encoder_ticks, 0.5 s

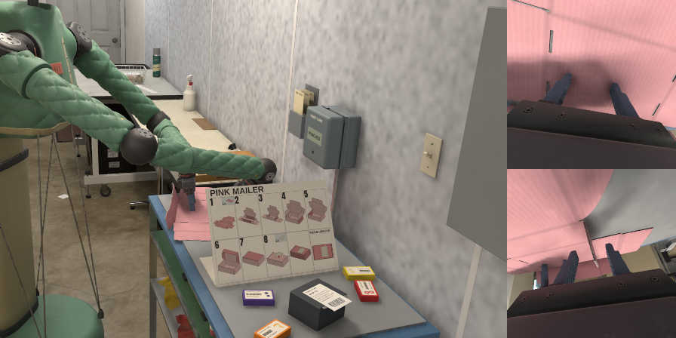R joints 64 11 -84 53 87 -108 32, 814 -28 69, -60 -14 -79, 22 -98 0, 50. L joints 35 33 -65 108 36 -91 77, 646 87 24, 17 4 -99, 23 -97 0, 70. Torso joints 857. Base. Camera 1149 -1908 893, -12 94 -33, 99 15 6
2777,2170,1098,2651,3043,815,2407,50,2451,2429,1305,3280,2454,1015,2919,70,857,0,0,2048

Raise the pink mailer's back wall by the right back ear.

2761,2178,1097,2668,3036,826,2415,50,2448,2429,1303,3275,2450,1024,2916,70,856,0,0,2048
